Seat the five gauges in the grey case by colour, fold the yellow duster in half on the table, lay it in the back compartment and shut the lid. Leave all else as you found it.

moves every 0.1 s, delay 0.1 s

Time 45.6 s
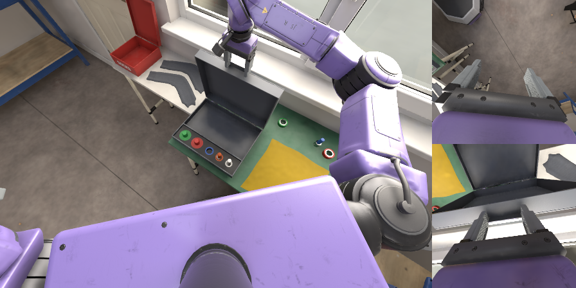C566 R522608373507599510418500557070e583569317 L351607258500600500402500480094e422507258 E489566

R539505556502500498500
R533506547
R525505536502500498520
R515503521e494502502
R507500510e496503501
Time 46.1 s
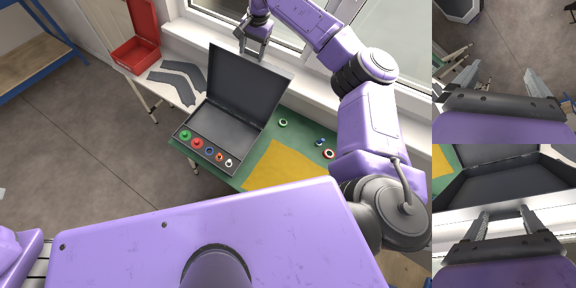C566 R535610392508599511418500557090e579568318 L351607257500600500402500480094e422506258 E489566

hold
R500497500
R500487500
R500474500
R500466500
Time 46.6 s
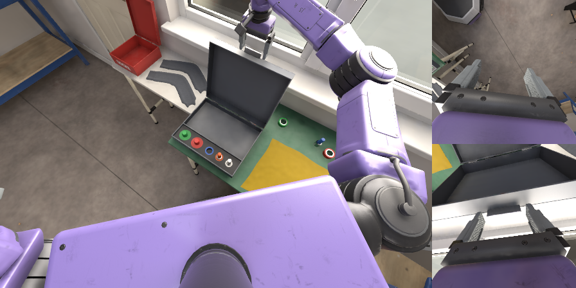C566 R535605392509599512418500557090e578566318 L351606257500600500402500480094e422506257 E489566

R499466499
R500477499
R500489500
hold
hold
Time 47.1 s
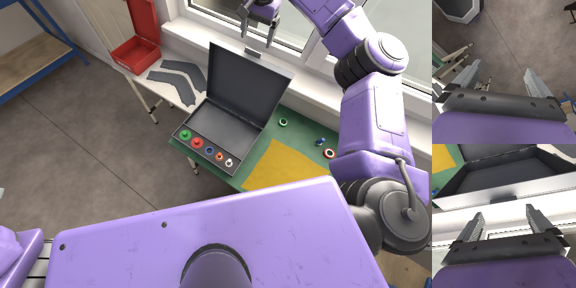C566 R535597392509599512418500557090e577561318 L351607257500600500402500480094e422506258 E489566

hold
R511500492501500499500
R524501483502500498482
R541502472502500497500
R552504465503500497500
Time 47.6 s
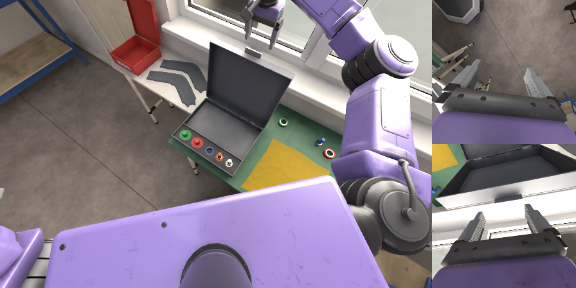C566 R544598386511598514418501557072e586562315 L352607257500600500402500480094e423506258 E489566

R558507461503500497500e561510467
R559511460503501497500
R558515462502501499500
R557516463502500500500
R558512463501500500500
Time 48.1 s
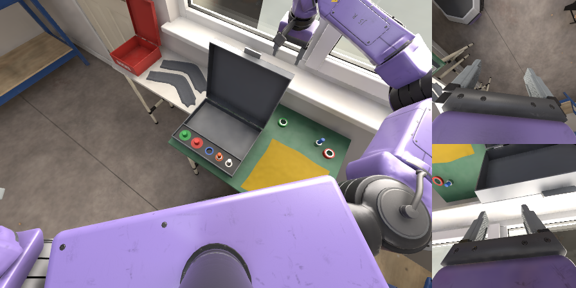C566 R566603372513597519418500557072e611567298 L351607257500600500402500480094e422506258 E489566

R557508462501500500500
R549516468
R537531476501500499500
R522546487500500499500
R511554496
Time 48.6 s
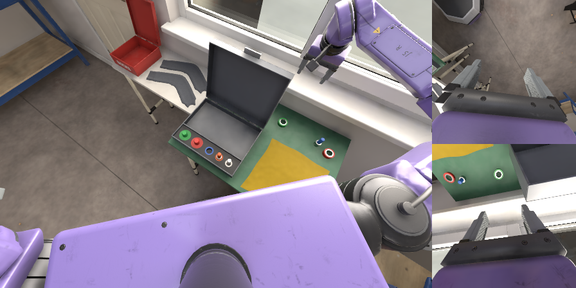C566 R585612359514597521418500557072e624569279 L351607258500600500402500480094e422506258 E489566

R504557501
R502558502
R502557502
R502557502
R502557502
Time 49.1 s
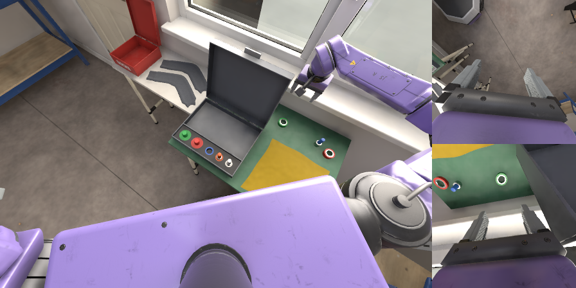C566 R586637360514597520418500557072e624572279 L351607257500600500402500480094e422506258 E489566

R502557502e495515507
R502557502
R502557502
R502557502
R502556502
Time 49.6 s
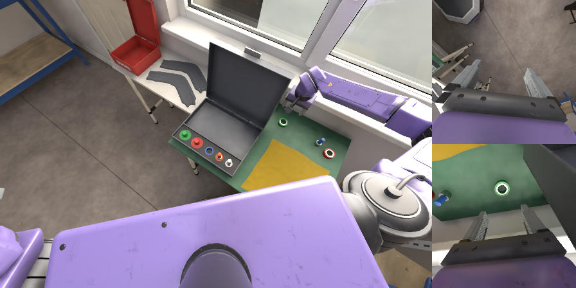C566 R587664361514597520418500557072e621579283 L351607257500600500402500480094e422506258 E489566

R502550502
R502540502
R501525502
R501513501
R501504502
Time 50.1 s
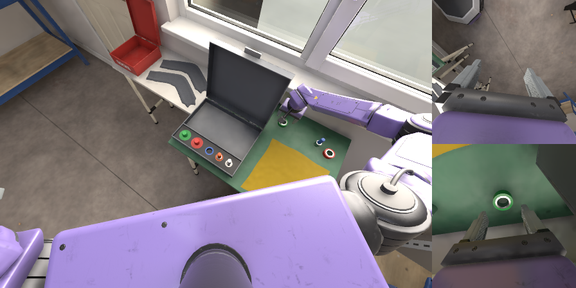C566 R588678361514597520418500557072e618584287 L351607257500600500402500480094e422506258 E489566

R501501501
R501500501
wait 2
R501511500
R501522500500500500491
R501530500e492515505
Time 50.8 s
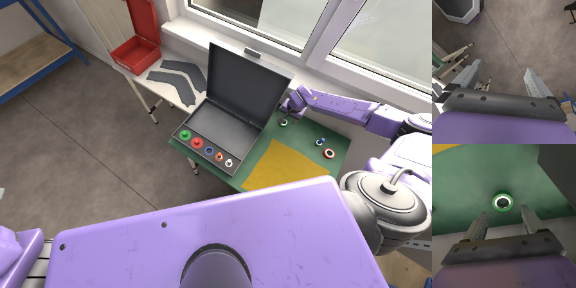C566 R589680362514597520418500557072e617585288 L351607257500600500402500480094e422506258 E489566

R500529500
R500520500
hold
R500502500
R500500500500500500460
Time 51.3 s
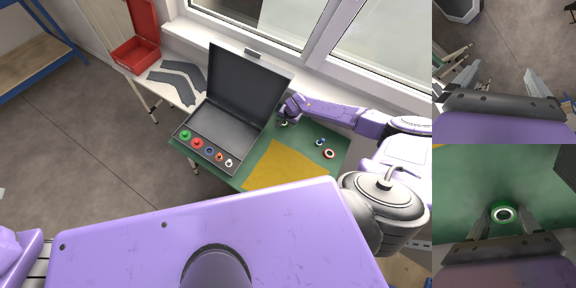C566 R589689362514597520418500557063e614589290 L351607257500600500402500480094e422506258 E489566

R500500500500500500460
R500500500500500500460
R500500500500500500490
R500500500500500500490
R500500500500500500490
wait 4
R500486500
R499472498
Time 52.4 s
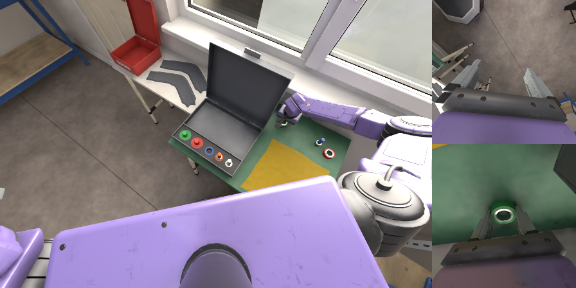C566 R589689362514597520418500557049e615589289 L351607257500600500402500480094e422506258 E489566

R495455490500499500500
R489450477500497500500
R481457461501495501500
R473471449501493501500
R463483445501491502500
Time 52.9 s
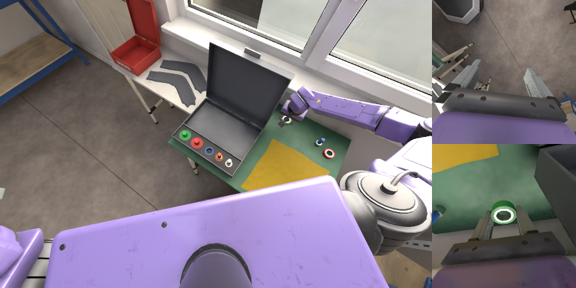C566 R582671349512597523415499552049e622579280 L351607258500600500402500480094e422506258 E489566

R454489449500490501500
R444491462500491501500
R437493475499491500500e488514520
R431494488499492500500e479520533
R429495496499492499500e471525540
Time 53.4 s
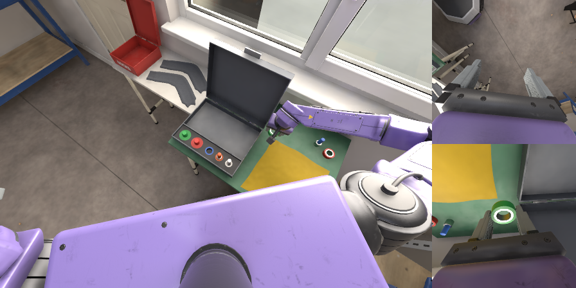C566 R557667336509597523408498540049e621581283 L351607257500600500402500480094e422506258 E489566

R429495501500493499500
R429495502500493500500
R429496503500492500500
R429497503499492500500
R429499504500492500500e445516537
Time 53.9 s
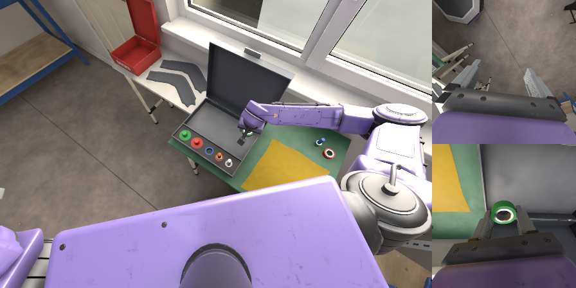C566 R529666337507597524405499531049e603590302 L351607257500600500402500480094e422506258 E489566

R429500503500493500500e444516531
R429501504500493500500
R429502504500494501500
R429503505500493501500
R429503505501493501500e436510512
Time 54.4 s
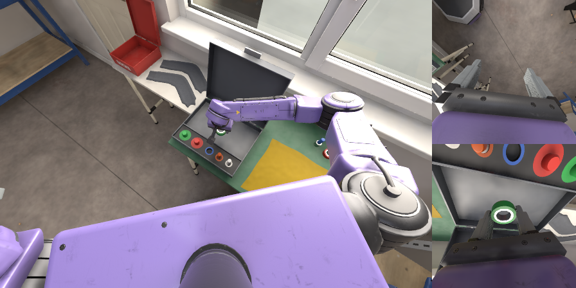C566 R499667339505597524402500521049e577595314 L351607257500600500402500480094e422506258 E489566

R429503505501493500500e434509507
R429503505501493500500e433508502
R430504505500493500500e433505497
R434505505500494501500
R449512504500495501500
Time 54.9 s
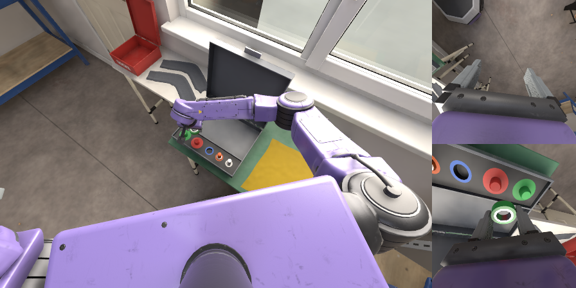C566 R469669341503597524401501511049e548598315 L351607257500600500402500480094e422506258 E489566

R468518503
R486518502
R496512502
R501506501
R501503500
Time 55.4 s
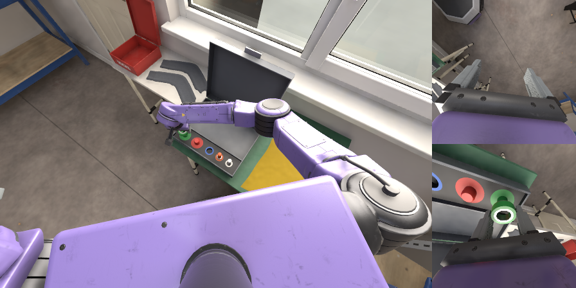C566 R460675342502597524400500509049e538600311 L351607257500600500402500480094e422506258 E489566

hold
hold
hold
hold
R501504500
R502508500
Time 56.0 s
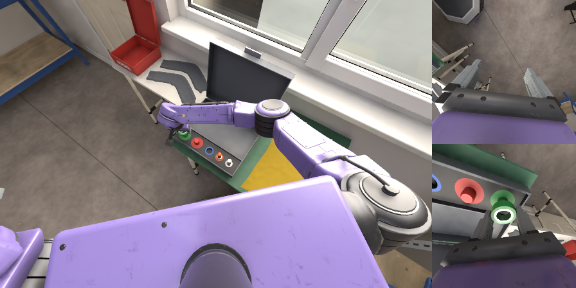C566 R460675342502597524400500509049e538601311 L351607257500600500402500480094e422506258 E489566

R501513500
R501513500
R500510500
hold
hold
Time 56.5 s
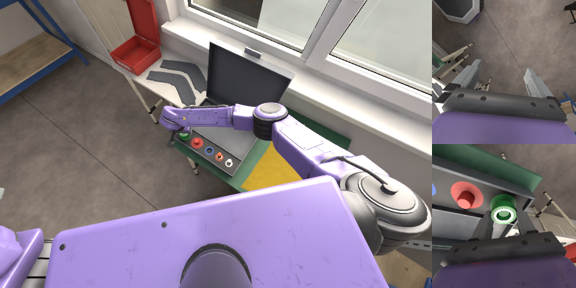C566 R460680342502597524400500509049e538603310 L351607257500600500402500480094e422506258 E489566

hold
R500504500
R500509500
R500510500
R500507500501500500510
hold
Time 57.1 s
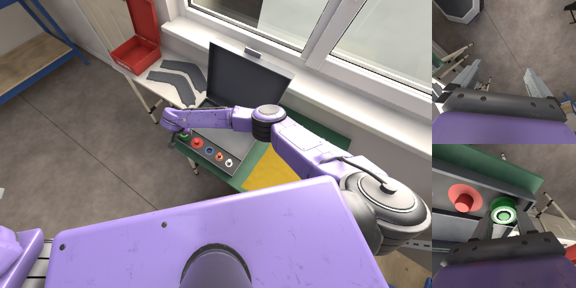C566 R460683342502597524400500509049e537604309 L351607257500600500402500480094e422506258 E489566

R500502499
hold
hold
hold
hold
hold
